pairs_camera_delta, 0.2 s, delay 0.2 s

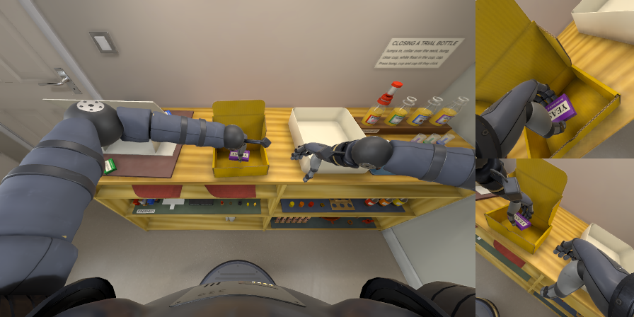R 218 30 571, -25 64 73, -19 -77 61, 79, tips 15 0 125, 21 94 126, 4 94 126, -12 93 122, -28 95 107. L 15 -20 694, 0 62 79, -15 78 -61, 46, tips 15 -15 124, 20 -76 125, 4 -77 125, -12 -76 122, -28 -90 109. Base. Head 0 52. Camera 1460, 0 -62 -78

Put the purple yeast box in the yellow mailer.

R: position x=+0 y=+0 z=+0 grip=+1 thumb thumb_x=+0 thumb_y=+1 thumb_z=+0 index index_x=+0 index_y=+0 index_z=+0 middle middle_x=+0 middle_y=+0 middle_z=+0 ring ring_x=+0 ring_y=+0 ring_z=+0 little little_x=+0 little_y=+0 little_z=+0 | L: position x=+0 y=+30 z=+43 rotation rx=-0.1 ry=-0.3 rz=-0.4 grip=-15 thumb thumb_x=+0 thumb_y=-11 thumb_z=-1 index index_x=+1 index_y=+6 index_z=-1 middle middle_x=+0 middle_y=+3 middle_z=-1 ring ring_x=+1 ring_y=+3 ring_z=-1 little little_x=+0 little_y=+0 little_z=+0 | base forward=+0 left=+0 turn_left=+0.0 | head pan=+0.1 tilt=+0.0
